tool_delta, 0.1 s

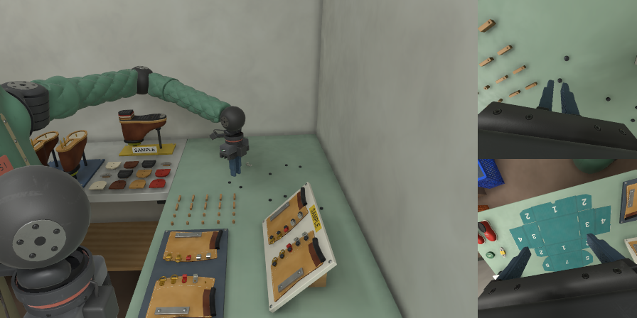R -184 383 271, 0 100 0, 1 0 100, 110. L -40 638 1236, 0 100 0, 65 0 76, 15. Base. Camera 707, -2 43 90, 100 4 0

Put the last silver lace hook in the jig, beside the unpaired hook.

R500500500500500500500 L532560500499500484500 B500500500
